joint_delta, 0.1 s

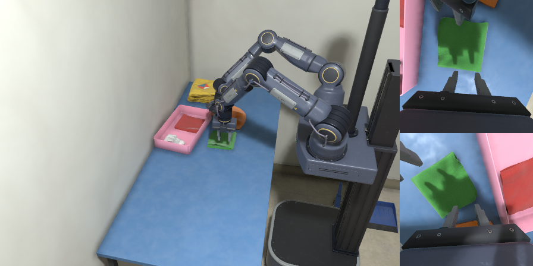R joints 12 70 23 74 -54 50 -31, 577 -138 59, 3 6 -100, 93 -38 0, 39. L joints -20 69 -3 80 -19 36 -50, 520 -9 72, 2 -9 -100, -100 -8 -1, 40. Torso joints 592. Base. Camera 223 1352 1159, 24 -76 -60, -96 -27 -3

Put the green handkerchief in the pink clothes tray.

R505486498538490483493500 L497501501502499498500500
